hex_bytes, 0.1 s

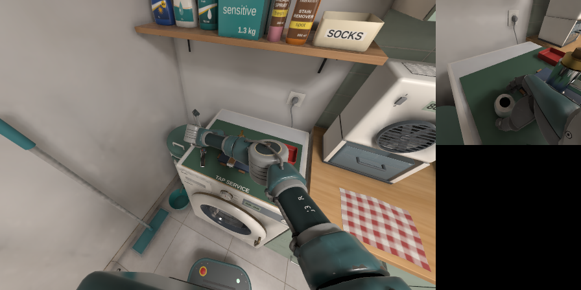R -17 569 559, -10 84 53, 98 1 18, 70, tips 15 4 124, 23 89 126, 6 89 126, -10 40 65, -22 40 58. Base. Head 12 48. Camera 602, 0 75 66, 100 0 0

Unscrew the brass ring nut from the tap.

8328257647E67B48785E18008008008017EF800800800800800800800800800800800800800800800
